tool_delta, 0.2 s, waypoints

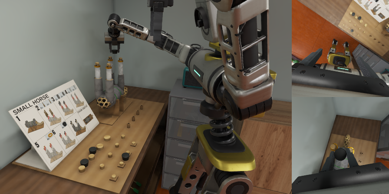R -186 238 1264, -8 84 53, 99 -1 16, 35. L 29 65 621, 0 100 0, -5 0 100, 110. Base. Camera 648, 1 40 92, 100 -3 0

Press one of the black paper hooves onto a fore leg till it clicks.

R520476524501501499497 L500500500500500500500 B500500500
